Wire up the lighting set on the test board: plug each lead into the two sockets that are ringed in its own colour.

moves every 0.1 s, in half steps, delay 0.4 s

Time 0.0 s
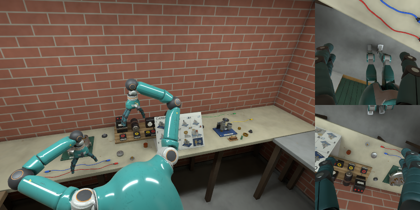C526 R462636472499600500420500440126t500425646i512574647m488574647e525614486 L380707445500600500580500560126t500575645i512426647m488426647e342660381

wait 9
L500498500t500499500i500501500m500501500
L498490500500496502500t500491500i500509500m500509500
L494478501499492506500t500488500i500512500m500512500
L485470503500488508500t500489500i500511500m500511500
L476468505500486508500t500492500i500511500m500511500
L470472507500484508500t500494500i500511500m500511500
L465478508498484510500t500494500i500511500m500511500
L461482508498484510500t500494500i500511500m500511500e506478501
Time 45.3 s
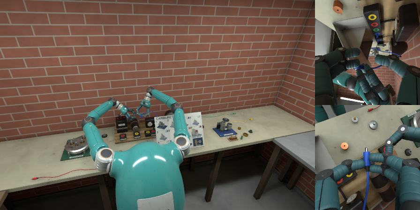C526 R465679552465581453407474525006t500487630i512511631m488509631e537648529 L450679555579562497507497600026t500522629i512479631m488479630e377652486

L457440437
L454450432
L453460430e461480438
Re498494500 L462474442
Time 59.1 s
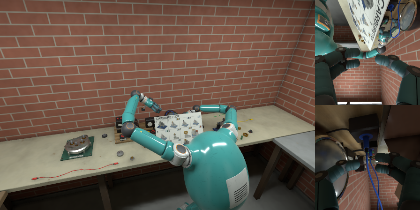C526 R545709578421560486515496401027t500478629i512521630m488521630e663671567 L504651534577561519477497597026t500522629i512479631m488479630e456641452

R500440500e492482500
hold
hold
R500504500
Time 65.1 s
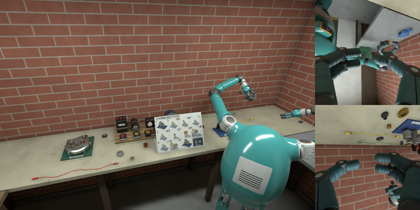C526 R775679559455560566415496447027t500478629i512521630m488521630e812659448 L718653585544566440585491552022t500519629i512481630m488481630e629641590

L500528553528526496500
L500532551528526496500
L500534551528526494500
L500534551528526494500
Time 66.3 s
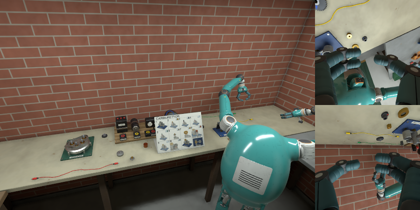C526 R775679559455560566415496447027t500478629i512521630m488521630e812659448 L718674620525592469593468482022t500520629i512481630m488480630e650645590

L498542545528524494500
L498544545528526496500
L498544545530526497500
L500544543528526494500
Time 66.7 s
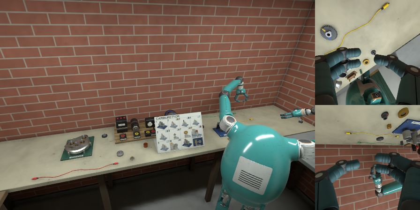C526 R775679559455560566416496447027t500478629i512521630m488521630e812659448 L718682630524596483586471459022t500520629i512481630m488480630e651648591

L498544543528526494500e474514506
L498546543528526494500
L499546541528526496500
L497548540528524496500
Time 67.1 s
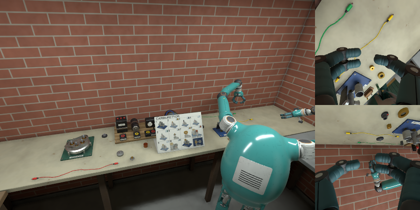C526 R775679559455560566416496447027t500478629i512521630m488521630e812660448 L717692640526597498575479437022t500520629i512481630m488480630e647652593

L497548538528524494500
L497550538528526494500
L498552536528526496500
L498552534526526496500
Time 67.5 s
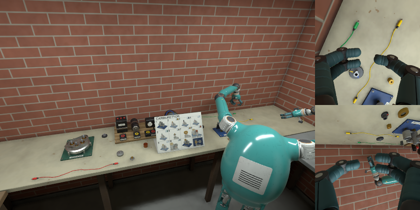C526 R775679559455560566415496447027t500478629i512521630m488521630e812659448 L717702650530595513560491421022t500520629i512481630m488480630e642656595

L499554533526526494500
L498558528528526494500
L497558524528524496500
L496546516521520497500
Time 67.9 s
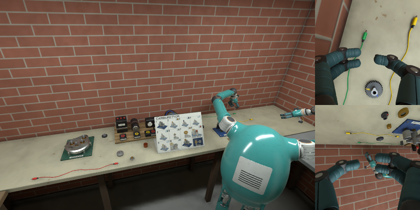C526 R775679559455560566416496447027t500478629i512521630m488521630e812659448 L717713658537590524543506410022t500520629i512481630m488480630e637662596

L499532506515514497500
L500516502
L500506500502502498500
hold
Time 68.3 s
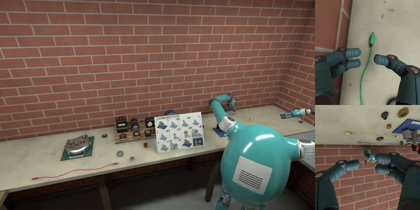C526 R775679559455560566416496447027t500478629i512521630m488521630e812659448 L717725663545583533527522406022t500520629i512481630m488480630e632669597

L500500500
hold
hold
L525512508500504500500
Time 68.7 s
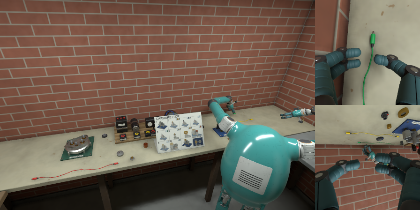C526 R775679559455560566416496447027t500478629i512521630m488521630e812659448 L717727663548581534524525406022t500520629i512481630m488480630e631671597

L548524513500508500500
L552542514500508500500
L539546511500508500500
L521536505
L505520503
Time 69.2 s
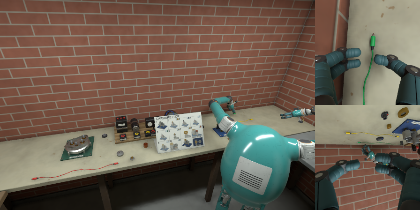C526 R775679559455560566415496447027t500478629i512521630m488521630e812659448 L722729665549581533522525406022t500520629i512481630m488480630e637673597

L500508502
hold
hold
hold
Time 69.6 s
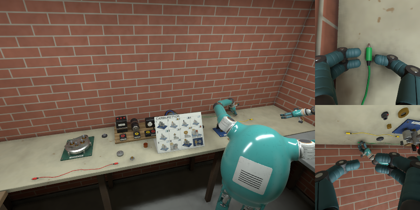C526 R775679559455560566416496447027t500478629i512521630m488521630e812659448 L727737666550581531518525405022t500520629i512481630m488480630e645679596

L500502500t500497500i500504500m500504500
Lt500496500i500505500m500505500
L500506500i500505500
L500508500t500497500i500505500m500505500
Lt500497500i500505500m500505500
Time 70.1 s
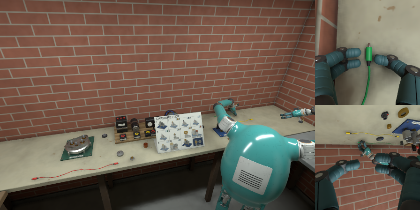C526 R775679559455560566416496447027t500478629i512521630m488521630e812659448 L727737666550581531519525405021t500520629i512481630m488481630e645679596

Lt500497500i500504500m500505500
Lt500496500i500503500
Lt500496500
Lt500500499
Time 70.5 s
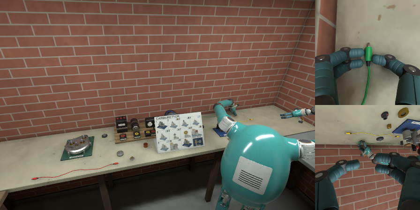C526 R775679559455560566416496447027t500478629i512521630m488521630e812659448 L728738666550581531519525405012t500516629i512487631m488486630e645680596

Lt500499498i500502499m500503499
hold
L500500500t500497499i500503499m500503499
L500494500
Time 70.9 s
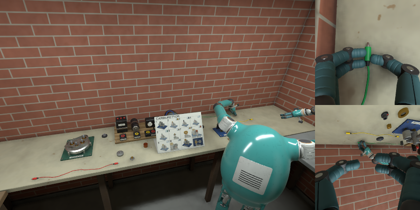C526 R775679559455560566416496447027t500478629i512521630m488521630e812659448 L727738666550581531518525405006t500513630i512490631m488489630e645680596

L500486500
L500478500t500498499i500501500
L500476498
L500472500
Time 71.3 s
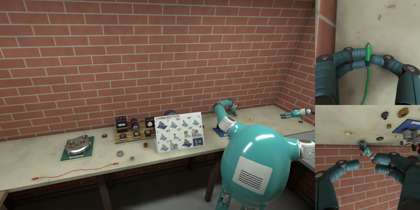C526 R775679559455560566416496447027t500478629i512521630m488521630e812659448 L727738666549581531518525405006t500513629i512491630m488490631e645680596

L500472502t500498499m500504498
L500480500
hold
hold
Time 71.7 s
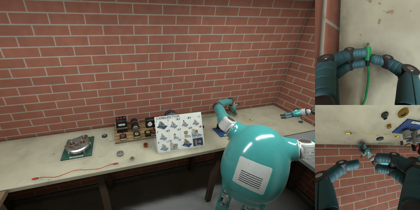C526 R775679559455560566416496447027t500478629i512521630m488521630e812659448 L727733666550581531519525405005t500513629i512492630m488489631e644677596

hold
L500474500500498498500
L498444500501496496500i500501499
L497416497502494492500
L495404495502494492500e472448498
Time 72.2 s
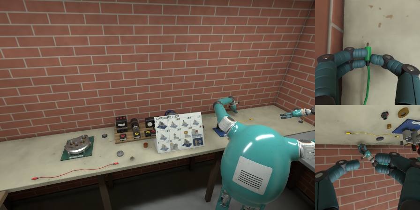C526 R775679559455560566416496447027t500478629i512521630m488521630e812659448 L727730666550581531519525405005t500513629i512492630m488490631e644676596

L493396494502492492500
L494394492502492492500
R500500500 L494394492502492490500
L493396494502494490500
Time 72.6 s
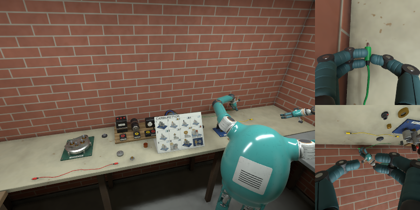C526 R775679559455560566416496447027t500478629i512521630m488521630e812660448 L727717666552579534523525406005t500513629i512493629m488490631e639668597

L491396494502494490500
L492396492502492492500
L490396491504492493500
L490396491504492493500
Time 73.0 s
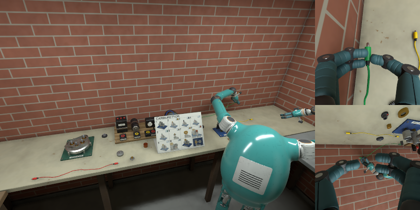C526 R775679559455560566416496447027t500478629i512521630m488521630e812660448 L725694665555575538530525408005t500513629i512493629m488490631e635658595

L490396491502492490500
L490396491502492490500
L490396491504492493500e504456482
L490396490504492493500e508452481
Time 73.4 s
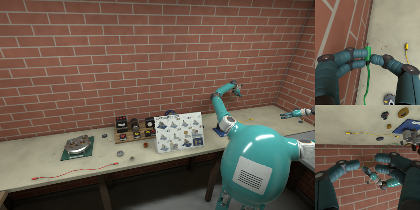C526 R775679559455560566416496447027t500478629i512521630m488521630e812660448 L724671663557570543536525410005t500513629i512493629m488490631e633649593

L490398490504492491500
L488396489504492491500
L486398489504494493500
L488398489504494493500
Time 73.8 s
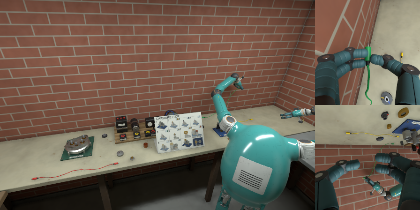C526 R775679559455560566416496447027t500478629i512521630m488521630e812660448 L721651662559566547543524413005t500513629i512493629m488490631e633643591

L486398489504492493500
L485398486506492491500
L483398484506492491500
L479402483504492493500i500501500m500505497
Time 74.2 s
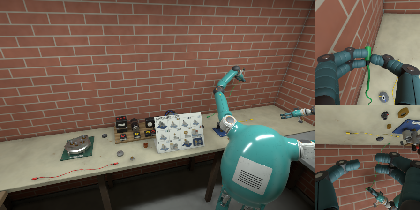C526 R775679559455560566416496447027t500478629i512521630m488521630e812660448 L718626659560560552549524416005t500513629i512493629m488490631e638631586

L481424483503494495500t500497499
L485450486503496497500t500498499i500500501
L491478494502496498500t500497499
L496492499
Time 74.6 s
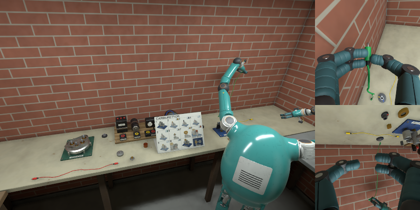C526 R775679559455560566416496447027t500478629i512521630m488521630e812660448 L715604656561555558556523420005t500513629i512493629m488490631e645621578

hold
Lm500504498
Lt500498499
Li500499501
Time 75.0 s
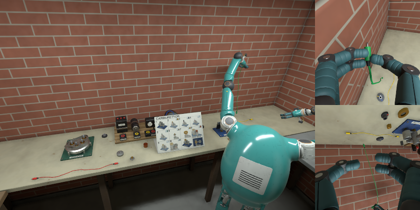C526 R775679559455560566416496447027t500478629i512521630m488521630e812660448 L712594654560552561558523422004t500513630i512494629m488490631e647617575

L500500500
hold
hold
hold
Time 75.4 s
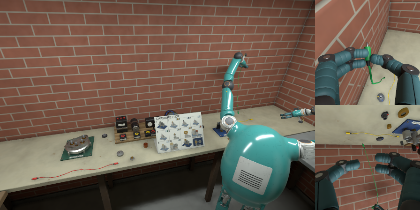C526 R775679559455560566416496447027t500478629i512521630m488521630e812660448 L712594654560552561559523422004t500513630i512494629m488490631e647617575

hold
hold
hold
hold
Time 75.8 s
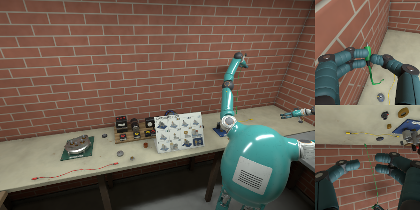C526 R775679559455560566416496447027t500478629i512521630m488521630e812660448 L712594654560552561559523422004t500513630i512494630m488490631e647617575

hold
hold
hold
hold
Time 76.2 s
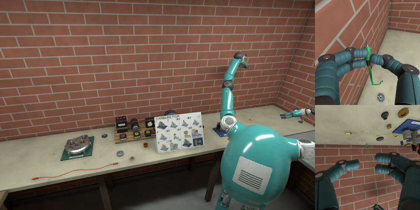C526 R775679559455560566416496447027t500478629i512521630m488521630e812660448 L712594654560552561559523422004t500513630i512494630m488490631e647617575

hold
hold
B497502500
B491508501
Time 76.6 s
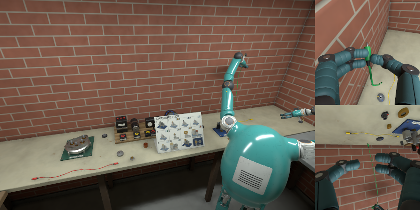C526 R775679559455560566416496447027t500478629i512521630m488521630e812660448 L712594654560552561559523422004t500513630i512494630m488490631e647617575

B484515501
Lt500498498i500498501m500503498 B476521501
B470526501
B465530502
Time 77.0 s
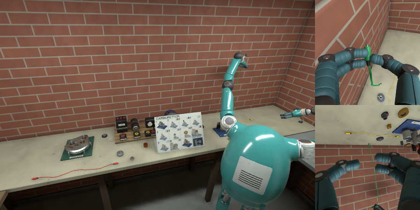C526 R774679559455560566416496447027t500478629i512521630m488521630e810660448 L712595654560552561559523422004t500513630i512494630m488490631e645617574

Li500499501m500504498 B462533502
B461534502
B462534502
B464532502
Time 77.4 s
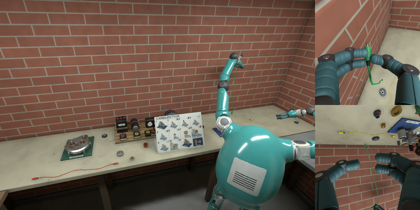C526 R759679555455560566416496446027t500478629i512521630m488521630e794660445 L696594650560552561559523423005t500513630i512493630m488490631e629617570

B467529502
B472525501
B478519501
B486512501
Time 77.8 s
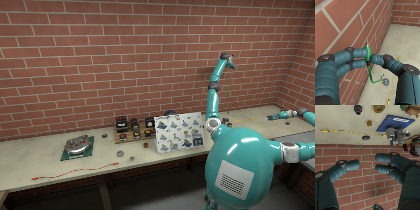C526 R737679550455560566416496446027t500478629i512521630m488521630e773660440 L673594645559552561559523423005t500513630i512493630m488490631e607617565

B494505500
hold
hold
hold
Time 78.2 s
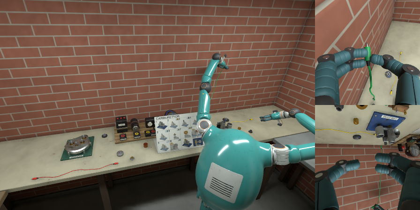C526 R721679547455560566416496445027t500478629i512521630m488521630e760660437 L657594641559552562560523423005t500513630i512493630m488490631e594617561

hold
hold
hold
hold
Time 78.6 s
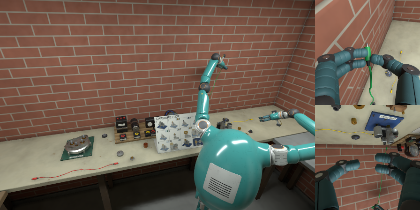C526 R722679547454560566416496446027t500478629i512521630m488521630e760660437 L658594641559552561560523423005t500513630i512493630m488490631e594617561

hold
hold
hold
Li500501500
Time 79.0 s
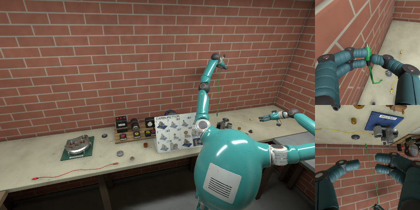C526 R721679547454560566416496446027t500478629i512521630m488521630e760660437 L657594641559552562560523423005t500513630i512493630m488490631e594617561

hold
hold
hold
hold
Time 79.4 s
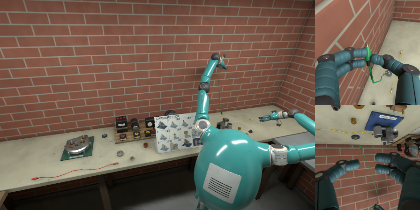C526 R721679547454560566416496445027t500478629i512521630m488521630e760660437 L657594641559552562560523423005t500513630i512493630m488490631e594617561

hold
hold
hold
hold
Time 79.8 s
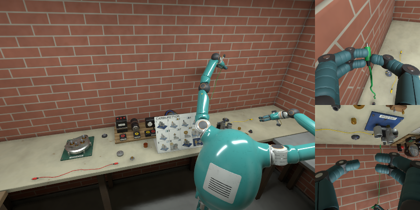C526 R721679547454560566416496445027t500478629i512521630m488521630e760660437 L657594641559552562560523423005t500513630i512493630m488490631e594617561

Lt500498499i500499500
hold
hold
hold
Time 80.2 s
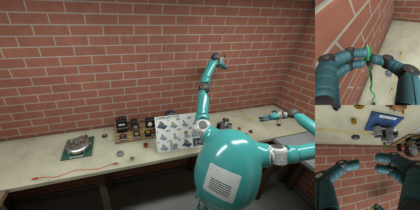C526 R721679547454560566416496445027t500478629i512521630m488521630e760660437 L657594641559552562560523423005t500513630i512493630m488490631e594617561

Lt500497499i500501500
hold
Lm500504498
Lt500497498i500500501
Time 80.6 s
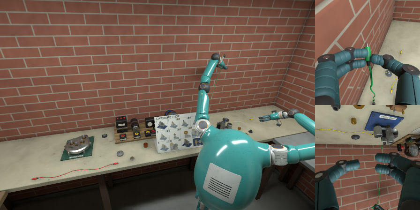C526 R721679547454560566416496445027t500478629i512521630m488521630e760660437 L657594641559552562560523423005t500514630i512493630m488490631e594617561

Li500499501
hold
hold
hold
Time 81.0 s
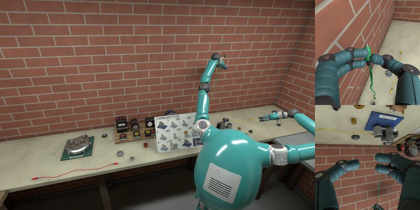C526 R721679547454560566416496445027t500478629i512521630m488521630e760660437 L657594641559552562560523423004t500513630i512494629m488490631e594617561

hold
hold
Lt500498499
hold
